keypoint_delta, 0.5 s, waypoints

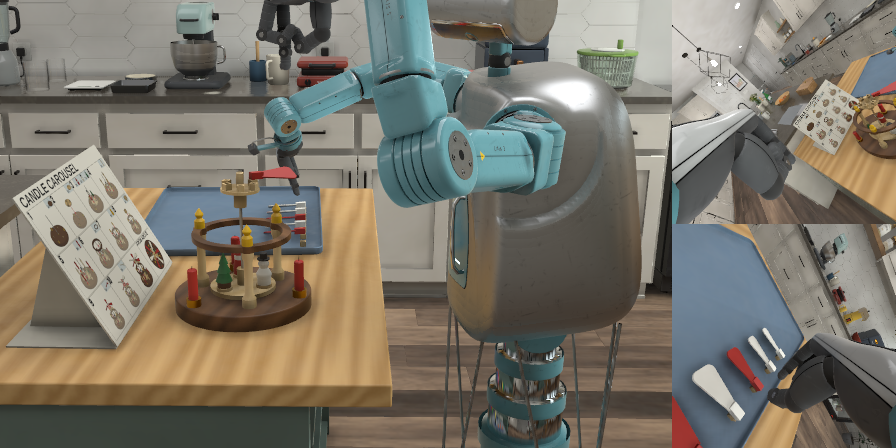R -100 523 1985, 26 97 3, -15 1 99, 9, tips 15 30 124, 15 65 126, 6 43 74. L -67 124 1130, -22 97 12, 86 25 -44, 0, tips 21 -44 80, 17 -47 124, 6 -43 74. Base. Camera 626, 0 30 96, 100 0 0

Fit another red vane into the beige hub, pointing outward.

R505530523497500489503500499t500500500i500500500m500499500 L500501499500499500500499501t501499501i500498501m500500500 B500500500
